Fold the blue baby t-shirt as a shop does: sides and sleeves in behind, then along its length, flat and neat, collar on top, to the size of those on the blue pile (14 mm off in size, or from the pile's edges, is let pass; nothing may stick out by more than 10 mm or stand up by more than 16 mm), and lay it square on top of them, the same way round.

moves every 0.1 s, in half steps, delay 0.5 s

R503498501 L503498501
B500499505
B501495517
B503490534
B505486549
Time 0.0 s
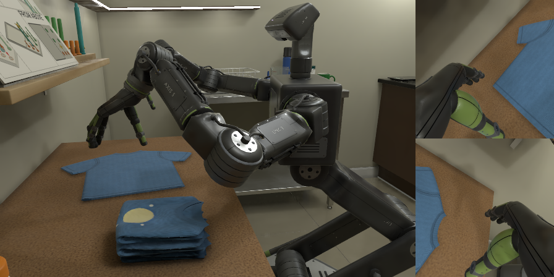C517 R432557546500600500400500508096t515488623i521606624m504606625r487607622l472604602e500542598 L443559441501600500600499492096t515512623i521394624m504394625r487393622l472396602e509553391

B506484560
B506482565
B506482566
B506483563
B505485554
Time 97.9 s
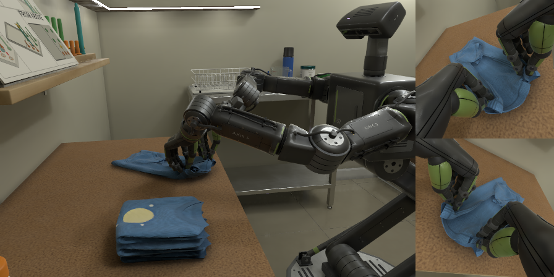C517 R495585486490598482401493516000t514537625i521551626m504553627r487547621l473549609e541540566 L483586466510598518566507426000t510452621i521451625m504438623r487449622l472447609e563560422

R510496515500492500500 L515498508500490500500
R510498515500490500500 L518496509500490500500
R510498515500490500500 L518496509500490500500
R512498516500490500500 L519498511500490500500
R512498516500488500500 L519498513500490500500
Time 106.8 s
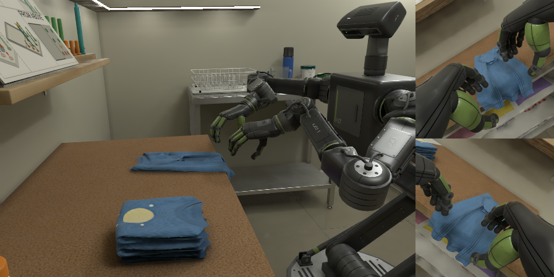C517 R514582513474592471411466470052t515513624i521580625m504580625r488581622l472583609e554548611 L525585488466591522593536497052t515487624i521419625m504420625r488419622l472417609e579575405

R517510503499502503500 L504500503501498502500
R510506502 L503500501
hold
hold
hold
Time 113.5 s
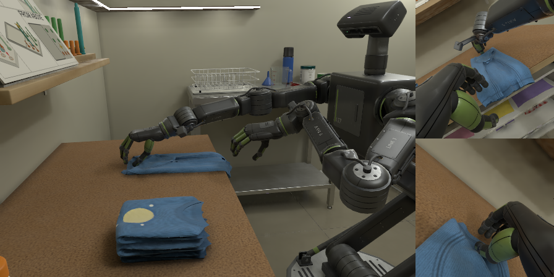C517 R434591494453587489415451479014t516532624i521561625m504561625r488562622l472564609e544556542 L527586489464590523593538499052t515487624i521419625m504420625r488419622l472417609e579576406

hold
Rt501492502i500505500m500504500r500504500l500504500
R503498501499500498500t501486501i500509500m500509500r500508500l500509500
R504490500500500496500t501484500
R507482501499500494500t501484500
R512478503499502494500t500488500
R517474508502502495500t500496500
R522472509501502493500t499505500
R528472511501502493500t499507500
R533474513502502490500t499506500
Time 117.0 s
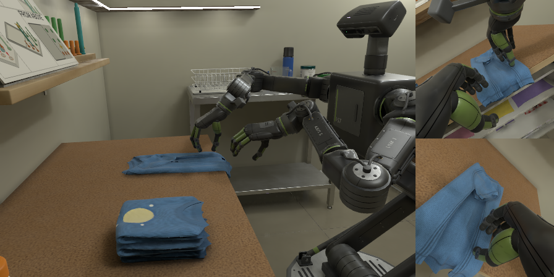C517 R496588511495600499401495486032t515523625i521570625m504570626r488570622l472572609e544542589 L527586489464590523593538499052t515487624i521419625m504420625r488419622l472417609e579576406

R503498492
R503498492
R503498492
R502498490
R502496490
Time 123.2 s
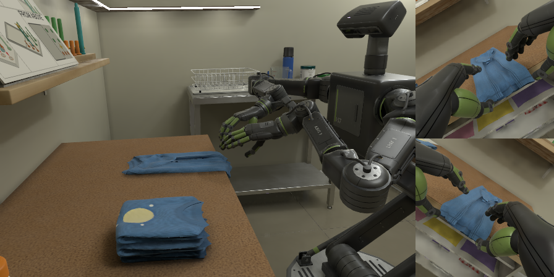C517 R523584516470592473411463474057t516539625i522611621m504612626r487611618l470605601e555549612 L527586489464590523593538499069t517461624i523380617m504373620r485376615l468387596e579576406

Ri500502499r500503499l500501500e500498500 Le496498497
Rl500502499
Re500504500 L502496499e496504500
Re500506500 Le494506501
Re500508500 Le494508501
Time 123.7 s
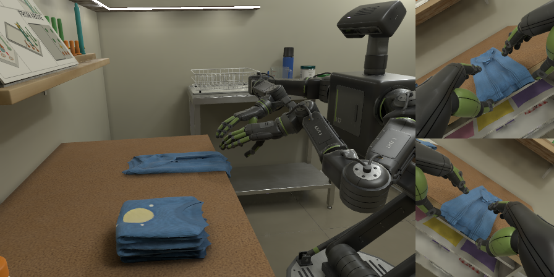C517 R523584516470592473411463474070t516539625i523622616m504626621r486622615l469611598e555549612 L527586489464590523593538499069t517460624i523380617m504373620r485376615l468387596e579576406

Re500508500 Le492508502
R500496500t500501499e500510500 L503496501e490512502
Re502512499 Le491514504
Re502510499 Le490512502
Rt501502499e502512499 Le488512503
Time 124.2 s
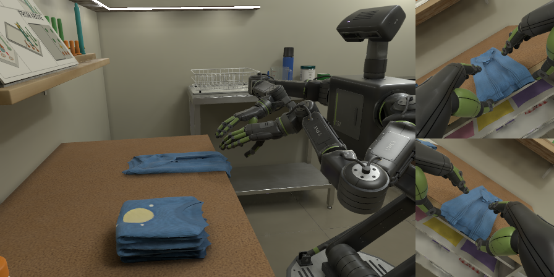C517 R523584516470592473411463474071t516539625i523623616m504626621r486623615l468613597e555550612 L526586489464590523593537499069t517460624i523379617m504373620r485376615l468387596e578577406

Re502516499 Le488514503
Re502516499 Le489514505
Re501514497 Le488512503
Rt500499500e503516496 Li500498499e489514505
Re504516498 Le489516505
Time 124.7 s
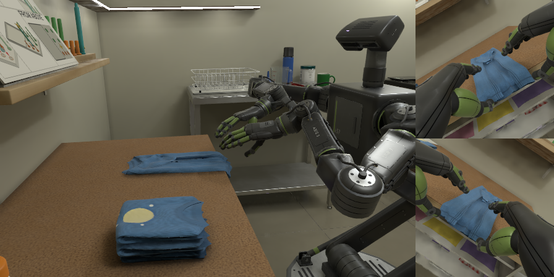C517 R523584516470592473411463474069t516540624i523623616m504626621r486623615l468613597e555553612 L527586489464590523593538499069t517460624i523379617m504373620r485376615l468387596e575580407

Rt500499501e503516496 Le490514507
Re503516496 Le491512504
Rt500499501e503518496 Le491512504
Re503518496 Le492514506
R500496500501500502500e503516496 Le494514505
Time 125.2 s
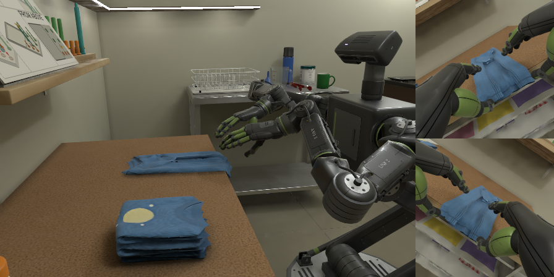C517 R523584516470592473411463474068t517541623i523623616m504626621r486623615l468613597e556558611 L526586489464590523593538499069t517460624i523378616m504373620r485376615l468387596e572584408

Re503516496 Lt501499499e494512505
R502500499e503518496 Le494512505
Re503518496 Le494512505
Rt500501499e503518496 L502498499t500499500e494514507
Re505518496 Le494514507
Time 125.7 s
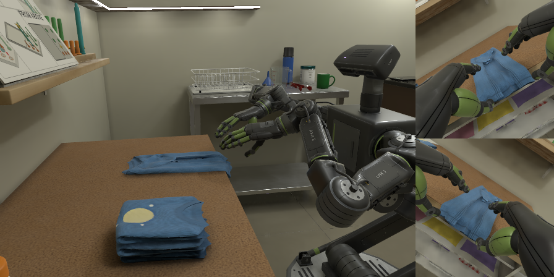C517 R523583516470591473411463474070t517540624i523623616m504626621r486623615l468613597e556562611 L526586489463590522593538499070t517460624i523377616m504373620r485376615l468387596e570588410

Re504520494 Lt499500500e494514507
Re504520494 L503498501502500499500t500501500e496514506
Re502516495 Le498510505
Re502512495 Le498508505
L502500499
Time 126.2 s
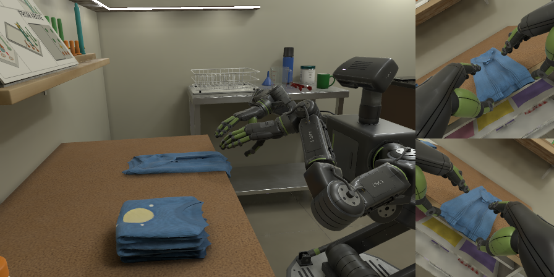C517 R523584516470591473411463474069t517541624i523623616m504626621r486623615l468613597e557567610 L526586489463590522593538499068t518458624i523377616m504373620r485376615l468387596e568591412

R500500500e501508497 Le499506503
hold
hold
L500498500
hold
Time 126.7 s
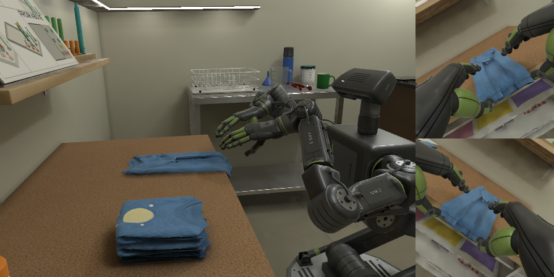C517 R523584516470591473411463474069t517541623i523623616m504626621r486623615l468613597e558571609 L527586489464590523593537499069t518459624i523377616m504373620r485376615l468387596e567594414

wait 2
R502504499498500505500 L503504501499502507500
R504510498499500512500 L503510501500502513500
R504514498498500514500 L503512501501502515500
R504514498496500515500 L503514501501502517500
R501516497497500517500 L503516501501502517500
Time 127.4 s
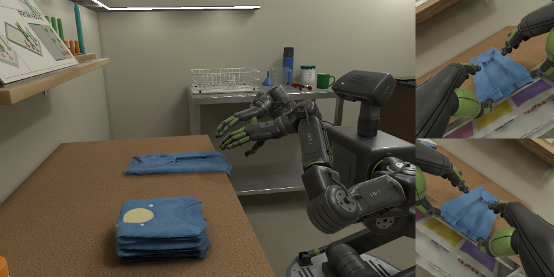C517 R523584516470591473411463474069t517541623i523623616m504626621r486623615l468613597e558572608 L526586489464590523593537499069t518459624i523377616m504373620r485376615l468387596e567594414

R499518498497500517500 L501516502501502517500
R499518498497500517500 L498516501501502517500
R498520496496498515500 L498520501501502517500
R498522496498498514500 L498520501501500515500
R496522497499500512500 L496520502500500513500
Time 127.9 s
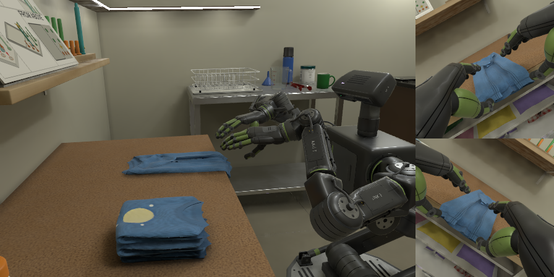C517 R523587515459587471416452476069t517541623i523623616m504626621r486623615l468613597e558575610 L526589490453585524587549498069t518459624i523377616m504373620r485376615l468387596e569600411

R496522497498500510500 L496522502502502513500
R496524495498500510500 L494524501501502511500
R494528496499500507500 L492526502500502509500
R492528497499500507500 L492526502500502509500
R492526497 L489524501501502506500
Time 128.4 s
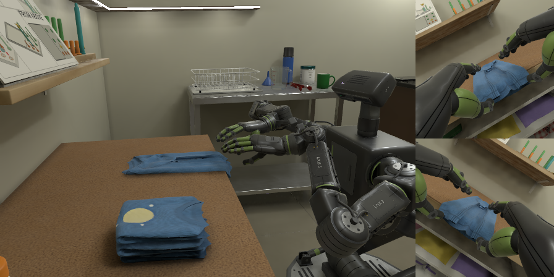C517 R522592514447579469424439476069t517541623i523623616m504626621r486623615l468613597e557581611 L525594490441576525578562497069t518459624i523377616m504373620r485376615l468387596e571607408

R489522496500500504500 L486518498502500504500
R483514497 L481512498501500502500
R479508497 L479506497
R477504498 L476504496e503498496
R476502496 L476502496
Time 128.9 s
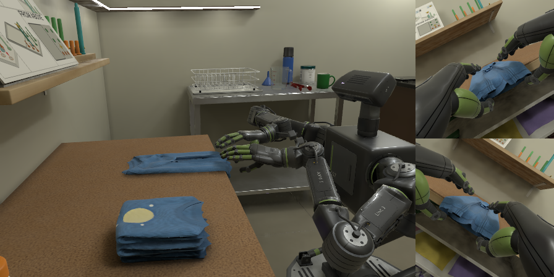C517 R519600514441574468429434477069t517541623i523623616m504626621r486623615l468613597e555587611 L523601491434570527572569496069t518459624i523377616m504373621r485376615l468387596e575615406

R479498497 L479496497
R481494498 L483492497
R486488498 L488488499
R489484496 L491484500
R495488498
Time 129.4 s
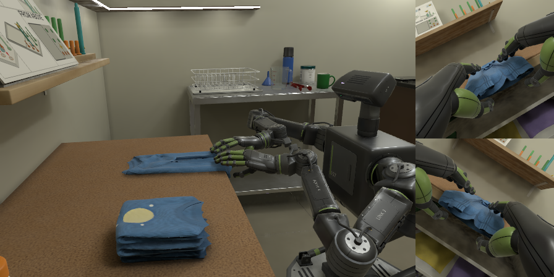C517 R514603513440573468430432477069t517541623i523623616m504626621r486623615l468613597e554590610 L517604490434570527571570496069t518459624i523377616m504373621r485376615l468387596e576617405

L500494500
hold
hold
hold
hold
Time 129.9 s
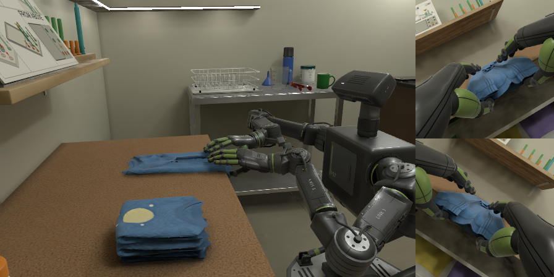C517 R509601512440573468430433477069t517541623i523623616m504626621r486623615l468613597e554589610 L512602489434570527571570496069t518459624i523377616m504373621r485376615l468387596e575616405

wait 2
R510500502 L511500499
R520502504 L521502501
R523502502 L523502502
R523502502e503492501 L521502503
L513500500
R504498500
hold
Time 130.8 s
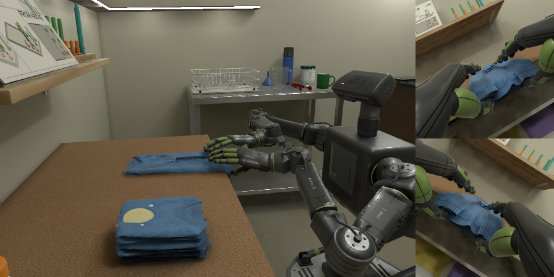C517 R511601512440573468430432477069t517541623i523623616m504626621r486623615l468613597e554589610 L514602489434570527571570496069t518459624i523377616m504373621r485376615l468387596e575616405

hold
L501498502
Lt502490497i501495496m500494497r500495497l498497497
Lt503485494i502495496m500486491r498487491l496497497
Li502495496m500486491r498487491l496497497
Lt501491495i501495496m500489492r498488490l497496497
